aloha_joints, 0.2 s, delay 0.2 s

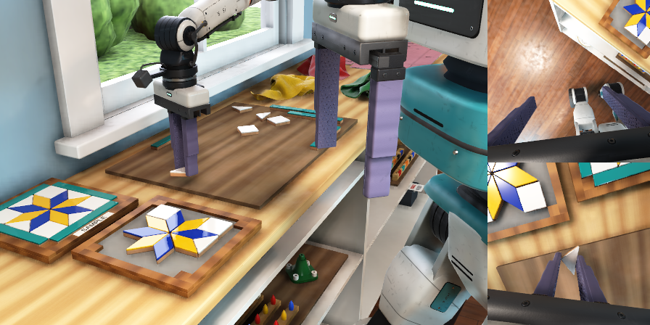R joints 89 56 -104 98 -92 76 17, 466 -311 55, -1 0 -100, 42 -91 0, 29. L joints 102 49 -80 125 108 -101 78, 340 180 252, 0 0 -100, 0 -100 0, 128. Torso joints 335. Base. Camera 571 701 485, -20 -90 -39, -97 22 -2
[1.787, 0.861, -1.402, 2.185, 1.882, -1.757, 1.365, 1.00, 1.556, 0.980, -1.820, 1.702, -1.612, 1.320, 0.299, 0.23, 0.335, 0.000, 0.000, 0.000]

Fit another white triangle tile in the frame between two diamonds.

[1.787, 0.861, -1.402, 2.185, 1.882, -1.757, 1.364, 1.00, 1.530, 0.718, -1.780, 1.506, -1.588, 1.334, 0.175, 0.18, 0.335, 0.000, 0.000, 0.000]
